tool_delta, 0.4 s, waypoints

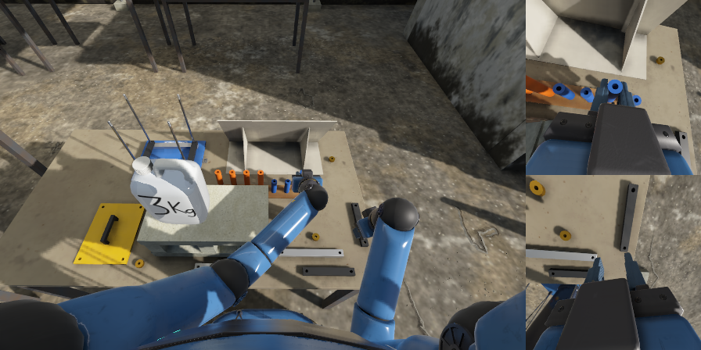R 312 690 285, 7 97 23, 95 -14 27, 40. L 146 719 513, 0 63 78, 100 1 -1, 21. Base. Head 0 54. Camera 830, 0 81 58, 100 0 0

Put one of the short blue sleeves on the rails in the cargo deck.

R500500500 L628425442533482495479 B500500500
